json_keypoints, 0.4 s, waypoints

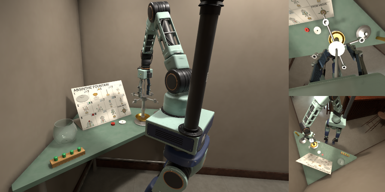R 402 -296 236, 0 -1 -100, -16 -99 1, 76. Base. Camera -226 706 658, 50 -80 -35, -84 -54 5
{"arm": {"points": [401.5, -295.6, 355.8, 409.4, -248.9, 235.5, 393.9, -343.7, 236.1]}, "base": [0.0, 0.0, 0.000]}

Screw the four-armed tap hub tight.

{"arm": {"points": [401.1, -296.0, 356.0, 370.3, -260.2, 235.7, 433.2, -332.8, 236.3]}}
